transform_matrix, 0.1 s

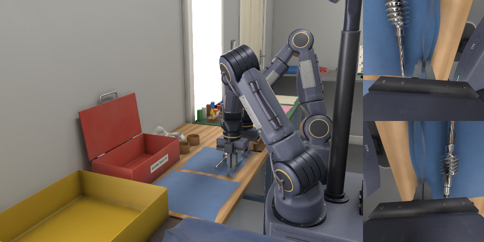R 332 -181 13, 0 1 -100, 100 0 0, 2. L 336 -32 14, 0 0 -100, -100 0 0, 8. Camera -61 1112 560, 45 -85 -28, -89 -46 -4
right matrix: 0.001 1.000 -0.003 0.332 1.000 -0.001 0.007 -0.181 0.007 -0.003 -1.000 0.013; gripper: 0.002
left matrix: 0.001 -1.000 -0.003 0.336 -1.000 -0.001 0.003 -0.032 -0.003 0.003 -1.000 0.014; gripper: 0.008

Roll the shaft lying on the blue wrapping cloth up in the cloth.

right matrix: 0.000 1.000 -0.003 0.334 1.000 0.000 0.006 -0.181 0.006 -0.003 -1.000 0.018; gripper: 0.000
left matrix: 0.001 -1.000 -0.002 0.337 -1.000 -0.001 0.001 -0.033 -0.001 0.002 -1.000 0.017; gripper: 0.004
